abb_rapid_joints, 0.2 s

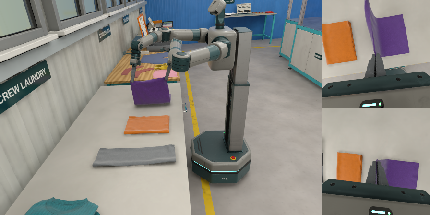R joints 98 -10 -101 53 99 -68 66, 733 204 1038, 22 21 -95, -3 -97 -22, 5. L joints 92 51 -83 143 79 -92 91, 471 206 1049, 31 -5 -95, -1 -100 5, 3. Torso joints 738. Base. Camera 394 1830 1632, 7 -89 -46, -100 -5 -6
T_ROB_R: MoveAbsJ [98.5,-10.2,-101.2,52.5,98.7,-68.1,66.0], vmax, fine, tool0;
T_ROB_R: g_MoveTo 4.7;
T_ROB_L: MoveAbsJ [92.0,51.1,-83.0,142.6,79.0,-91.8,90.8], vmax, fine, tool0;
T_ROB_L: g_MoveTo 2.7;
Set_torso [738.2];
Set_base [0.0,0.0,0.0];

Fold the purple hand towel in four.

T_ROB_R: MoveAbsJ [96.3,-12.3,-101.5,49.7,98.2,-66.0,65.5], vmax, fine, tool0;
T_ROB_R: g_MoveTo 0.0;
T_ROB_L: MoveAbsJ [89.7,54.1,-84.7,143.1,75.6,-90.8,88.1], vmax, fine, tool0;
T_ROB_L: g_MoveTo 1.2;
